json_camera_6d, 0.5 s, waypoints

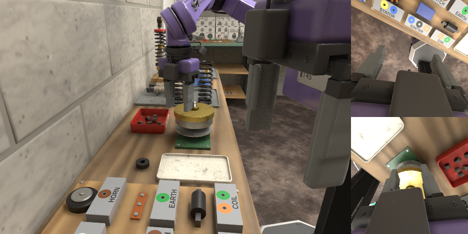R 9 -34 668, 1 92 39, -84 -20 51, 45. L 105 22 236, 1 93 38, -18 -37 91, 94. Base. Camera 352, -1 -92 -38
{"right": {"position": [0.009, -0.034, 0.668], "rotation": [-0.550, 0.329, -0.768, -0.835, -0.202, 0.511], "gripper": 0.045}, "left": {"position": [0.105, 0.022, 0.236], "rotation": [-0.984, 0.075, -0.162, -0.178, -0.372, 0.911], "gripper": 0.094}, "base": [0.000, 0.000, 0.000]}

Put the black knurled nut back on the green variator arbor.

{"right": {"position": [-0.060, 0.057, 0.619], "rotation": [0.485, 0.328, -0.810, -0.874, 0.191, -0.446], "gripper": 0.045}, "left": {"position": [0.105, 0.021, 0.237], "rotation": [-0.984, 0.075, -0.162, -0.178, -0.373, 0.911], "gripper": 0.094}, "base": [0.000, 0.000, 0.000]}
